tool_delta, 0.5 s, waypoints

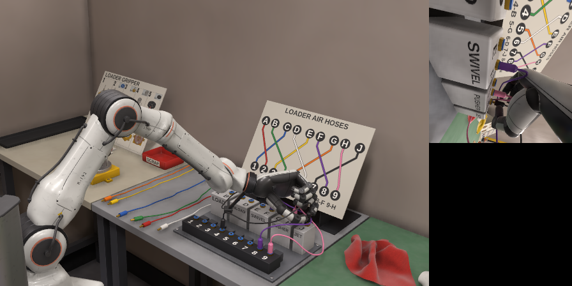R 300 775 1401, 70 40 -59, 68 -10 73, 9, tips 24 46 155, 25 89 157, 9 62 108, -14 57 94, -31 55 85. Base. Camera 890, 1 36 93, 100 -2 0

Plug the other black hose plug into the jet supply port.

R499500499500499500493t500504500i501494500m500500498r500500500l500500500 B500500500
